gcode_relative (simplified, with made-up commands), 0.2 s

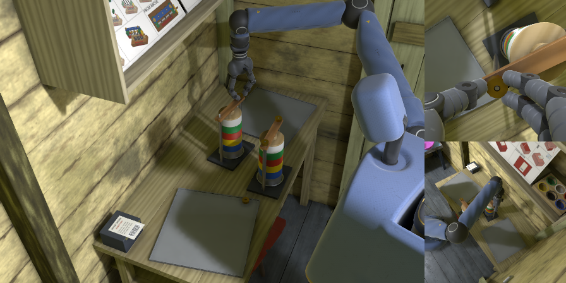R 843 -288 289, 0 0 -100, 36 93 0, 18, tips 0 -21 177, 15 19 178, -15 20 178. Base. Camera -272 932 1432, 56 -52 -65, -71 -70 -5

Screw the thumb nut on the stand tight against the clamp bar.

G91 G1 X0.0 Y0.6 Z-0.1 A0.0 B0.0 C-20.4 S3.3
